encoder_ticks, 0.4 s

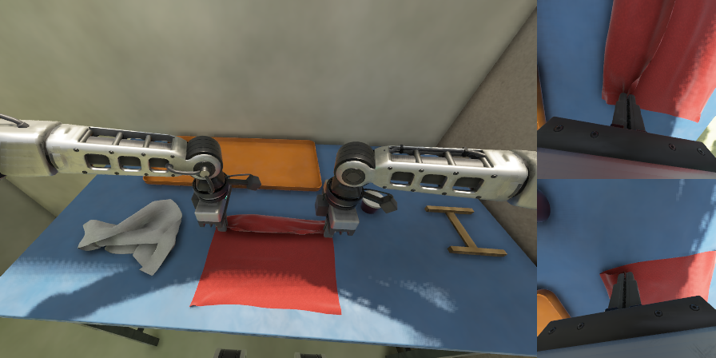R joints 79 39 -97 111 78 -80 -16, 382 -130 32, -2 0 -100, -100 2 2, 2. L joints 86 37 -106 109 -98 74 -17, 388 129 32, -3 0 -100, -100 1 3, 2. Torso joints 392. Base. Camera 121 3 467, 70 3 -71, 4 -100 0
2944,2497,943,3311,2935,1136,1866,2,3031,2474,840,3294,938,2891,1852,2,392,0,0,2048

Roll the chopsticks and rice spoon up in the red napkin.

2934,2499,937,3317,2922,1143,1873,0,3022,2477,834,3300,925,2884,1860,0,392,0,0,2048
